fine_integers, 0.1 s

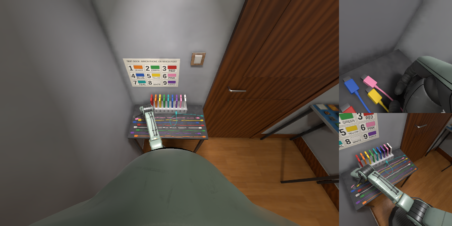R 655 244 784, -9 8 -99, 93 36 -5, 5, tips 22 39 128, 24 74 130, 8 52 87, -14 49 77. Base. Camera 102 1 1644, 58 1 -82, 2 -100 0
65531,24355,78445,-17147,-24869,-291,501,2241,3873,12819,2386,7374,12980,798,5196,8723,-1362,4852,7727,0,0,0

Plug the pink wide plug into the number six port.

65466,24372,77614,-17157,-24881,-290,508,2236,3906,12810,2383,7240,12940,790,5255,8764,-1350,4849,7775,-2,0,0
